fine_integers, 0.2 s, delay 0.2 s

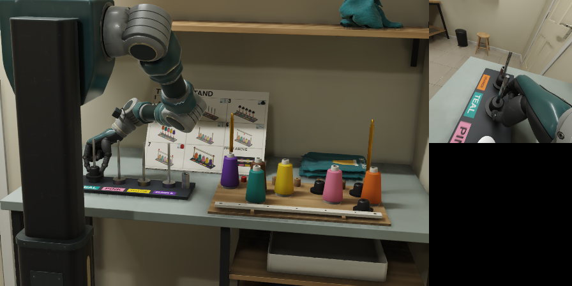R 484 117 55, -40 6 -91, 14 99 1, 17, tips 15 23 124, 15 66 125, 7 45 63, -10 43 56, -22 41 51. Base. Camera -1160 -483 602, 96 13 -26, 14 -99 2
48389,11659,5453,-1936,-27195,-489,1732,1522,2314,12437,1487,6614,12488,675,4478,6308,-1000,4277,5568,-2177,4142,5080,0,0,0

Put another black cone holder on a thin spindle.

48508,11620,5563,-1936,-27201,-483,2032,1489,2080,12467,1428,6860,12520,676,4483,6305,-1013,4305,5548,-2137,4142,5079,3,4,2
